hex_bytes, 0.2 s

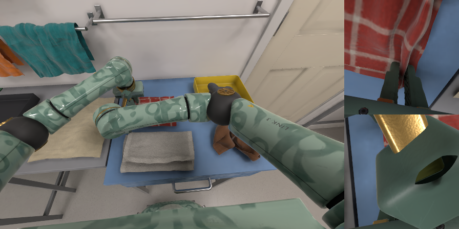R -168 463 296, -6 83 55, 100 1 9, 6. L -174 465 404, -2 97 24, -100 0 -10, 10. Base. Head -5 55. Camera 1281, 0 82 57, 100 0 0

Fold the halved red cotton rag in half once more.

800800800800800800EF78027E77FF7FA7EE801F4A800800800800800
